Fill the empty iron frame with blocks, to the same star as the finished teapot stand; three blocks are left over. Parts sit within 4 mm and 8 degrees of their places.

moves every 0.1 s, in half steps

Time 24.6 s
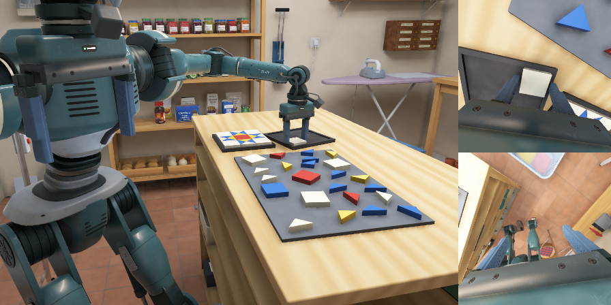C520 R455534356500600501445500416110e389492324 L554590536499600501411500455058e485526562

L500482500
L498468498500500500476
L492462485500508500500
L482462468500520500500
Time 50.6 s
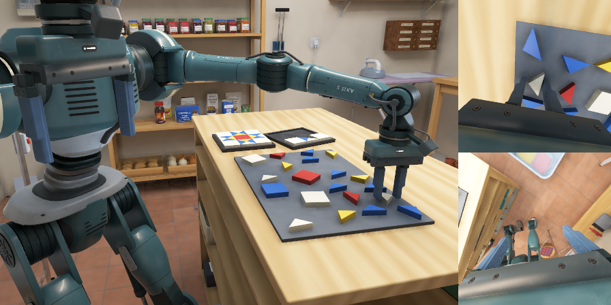C520 R455534356500600501445500416110e389491324 L586590429500600500400500492030e527525476

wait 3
L500500500500500500493
hold
hold
L500488500
L500476504
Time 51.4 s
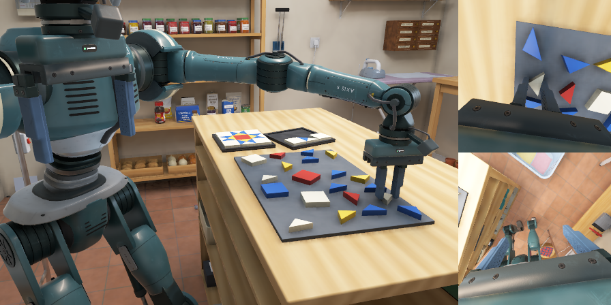C520 R455534356500600501445500416110e389491324 L585590429500600500400500492025e527525476

L493466525500496500500
L482466552500494500500
L472470585500492502500
L463478608500490502500e496472636
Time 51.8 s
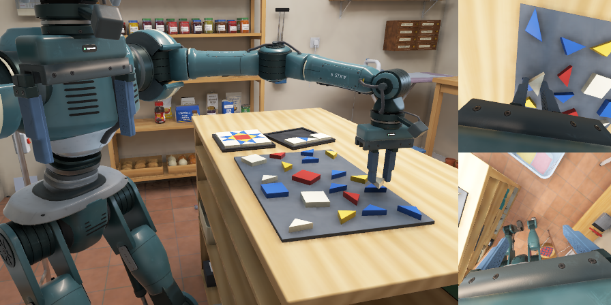C520 R455534356500600501445500416110e389491324 L582582439500600500401500488025e529520492

L458486620500488502500
L455492622500488502500
L457494622500488502500
L457496622500490502500
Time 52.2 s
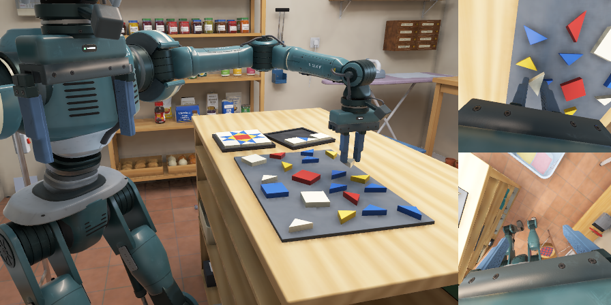C520 R455534356500600501445500416110e389492324 L575580461500600500402500481025e523517520

L457498622502490502500
L459498624502488500500
L459500624500488500500
L459502622500488500500
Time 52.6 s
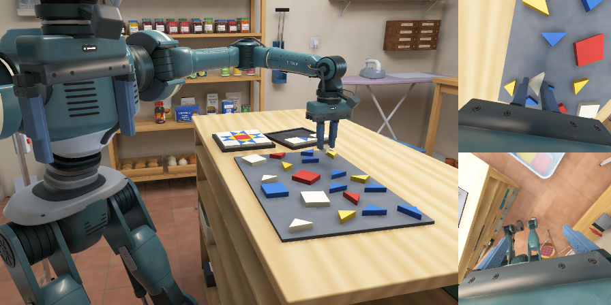C520 R455534356500600501445500416110e389492324 L566579487500600500404500473025e510519542

L457504622500488502500
L457504622502488502500
L457506622502488502500
L460508620500490500500
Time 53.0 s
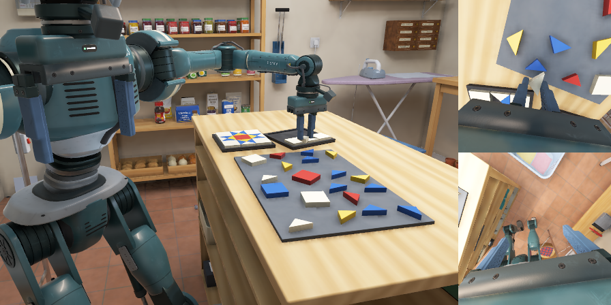C520 R455534356500600501445500416110e389492324 L556580515500600500407500464025e493522557

L460510620500490500500e414520544
L460512618502488500500e423520535
L466514601502490500500e437516525
L474516582502492500500e452512516
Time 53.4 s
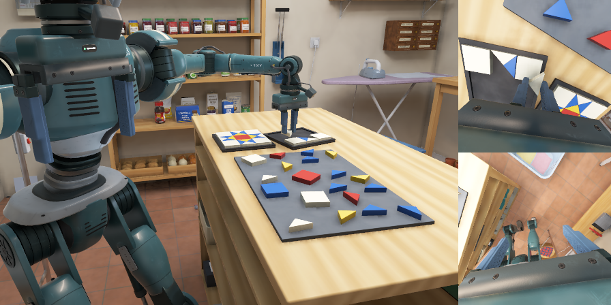C520 R455534357500600501445500416110e389492324 L548582540500600500410500457025e477526565

L484512548
L493510523500498500500
L497506508
hold
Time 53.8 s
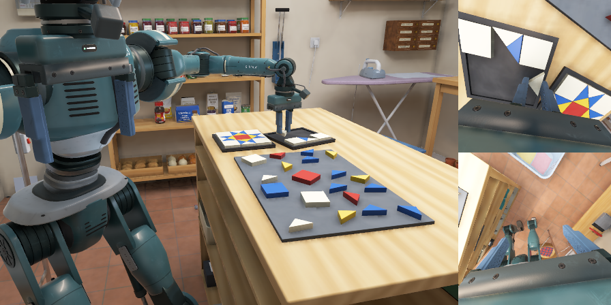C520 R455534356500600501445500416110e389492324 L546585546500600500411500455025e473527566

hold
hold
hold
L500504500
L500510500500500502500
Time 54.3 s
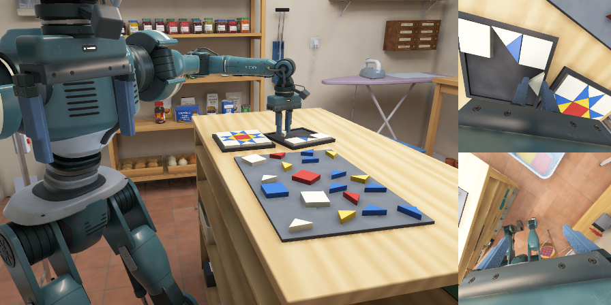C520 R455534356500600501445500416110e389492324 L546585546500600500411500455025e473527566

L500520500
L502526500
L500520500
L500510500
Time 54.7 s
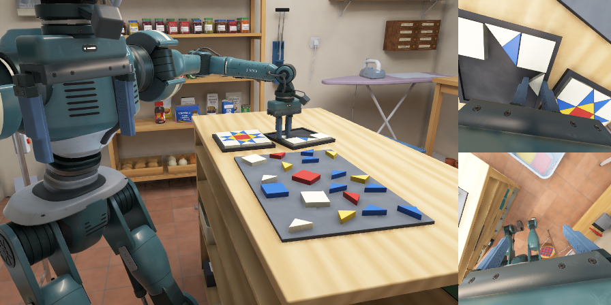C520 R455534356500600501445500416110e389492324 L546589546499600500411499455025e474527566

L498502500
L496502498
L496500498
hold
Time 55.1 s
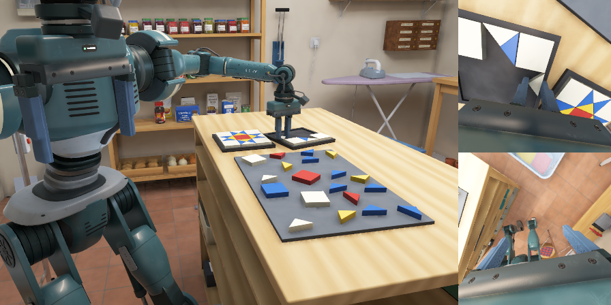C520 R455534356500600501445500416110e389492324 L545590546500600500411500455025e473527566

hold
L500500500500500500510
L500500500500500500506
hold
hold
